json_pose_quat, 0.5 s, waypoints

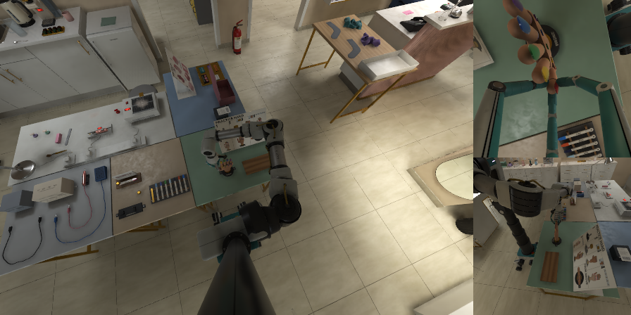R 450 -20 168, -2 -3 -100, -62 78 -1, 13, tips 0 -12 199, 12 7 198, -11 7 199. Base. Camera 31 -26 1234, 38 -13 -92, -34 -94 0
{"arm": {"position": [0.450, -0.020, 0.168], "rotation": [0.014, 0.328, -0.945, 0.011], "gripper": 0.013, "thumb": [0.000, -0.012, 0.199], "index": [0.012, 0.007, 0.198], "middle": [-0.011, 0.007, 0.199]}, "base": [0.000, 0.000, 0.000]}

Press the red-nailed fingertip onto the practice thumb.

{"arm": {"position": [0.451, -0.021, 0.159], "rotation": [0.015, 0.331, -0.943, 0.011], "gripper": 0.000, "thumb": [0.000, 0.002, 0.194], "index": [-0.008, -0.004, 0.190], "middle": [0.010, -0.005, 0.190]}}
